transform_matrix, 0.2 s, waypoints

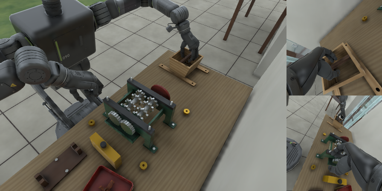R 388 -141 982, 1 0 -100, 26 97 0, 36, tips 15 21 124, 24 72 126, 6 72 125, -10 41 66, -21 39 59. L 488 438 866, 0 1 -100, -100 7 0, 34, tips 15 -22 124, 24 -71 125, 6 -71 125, -10 -40 66, -22 -39 60. Base. Camera 781 -344 1455, -39 53 -76, 78 62 3
right matrix: -0.967 0.256 0.006 0.388 0.256 0.967 -0.001 -0.141 -0.006 0.001 -1.000 0.982; gripper: 0.036; thumb: 0.015 0.021 0.124; index: 0.024 0.072 0.126; middle: 0.006 0.072 0.125; ring: -0.010 0.041 0.066; little: -0.021 0.039 0.059
left matrix: -0.073 -0.997 -0.003 0.488 -0.997 0.073 0.006 0.438 -0.006 0.004 -1.000 0.866; gripper: 0.034; thumb: 0.015 -0.022 0.124; index: 0.024 -0.071 0.125; middle: 0.006 -0.071 0.125; ring: -0.010 -0.040 0.066; little: -0.022 -0.039 0.060
base: 0.000 0.000 0.000

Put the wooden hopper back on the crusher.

right thumb: 0.016 0.021 0.124; ring: -0.010 0.041 0.065
left matrix: -0.073 -0.997 -0.002 0.487 -0.997 0.073 0.006 0.439 -0.006 0.002 -1.000 0.864; ring: -0.010 -0.040 0.065
